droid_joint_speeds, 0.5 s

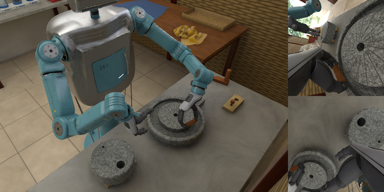R joints 48 20 -23 106 65 -113 140, 477 -82 199, 0 90 -43, 0 -43 -90, 88, tips 15 -4 125, 21 99 126, 4 99 125. L joints 56 29 -46 84 79 -68 -80, 565 109 103, 41 -10 -90, 25 97 0, 54, tips 15 -12 124, 21 -80 125, 4 -80 125. Torso joints 292. Base. Camera 866 -470 863, -52 50 -69, 70 71 -1

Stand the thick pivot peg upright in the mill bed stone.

[0.00, 0.00, 0.00, 0.00, 0.00, 0.00, 0.00, 0.08, 0.000, 0.000, 0.000, 0.000, 0.000, 0.000, 0.000, 0.000, 0.000, -0.19, 0.19, 0.02, 0.36, 0.07, -0.03, -0.02, 0.60, 0.000, 0.000, 0.000, 0.000, 0.000, 0.000, 0.000, 0.000, 0.000, 0.000, 0.000, 0.000, 0.000]
